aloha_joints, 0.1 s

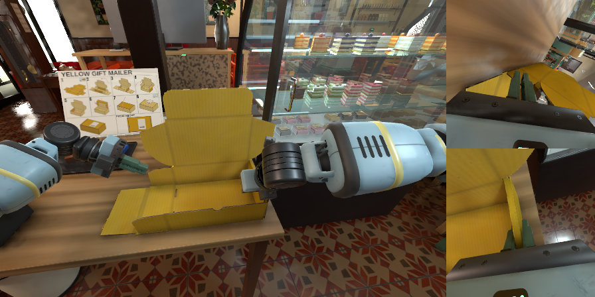R joints 139 35 -109 113 62 -68 84, 587 -130 32, 55 3 -84, 5 -100 0, 9. L joints 104 35 -53 57 115 -83 26, 666 202 58, 1 -83 -56, 17 -55 82, 5. Torso joints 268. Base. Camera 243 -7 407, 83 -7 -56, -9 -100 0
[1.821, 0.605, -0.924, 0.990, 2.014, -1.456, 0.449, 0.05, 2.425, 0.603, -1.906, 1.972, 1.075, -1.195, 1.464, 0.08, 0.268, 0.000, 0.000, 0.000]

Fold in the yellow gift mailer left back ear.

[1.778, 0.633, -0.940, 1.138, 2.009, -1.355, 0.363, 0.07, 2.414, 0.602, -1.918, 1.986, 1.030, -1.193, 1.491, 0.00, 0.268, 0.000, 0.000, 0.000]
